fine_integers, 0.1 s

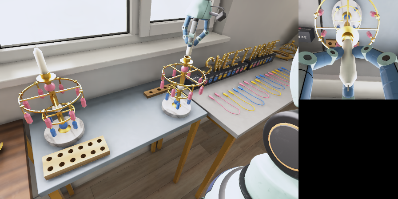R 441 -150 351, 3 2 -100, 42 91 4, 17, tips 0 -17 146, 14 7 147, -14 8 146. Base. Camera -16 363 574, 63 -46 -62, -54 -84 7
44085,-14978,35119,6764,30380,485,1652,0,-1651,14615,1397,748,14650,-1414,836,14629,0,0,0

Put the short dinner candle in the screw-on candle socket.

44102,-14980,34623,6781,30383,485,147,0,-1123,14392,655,250,14243,-722,498,14318,1,-1,0
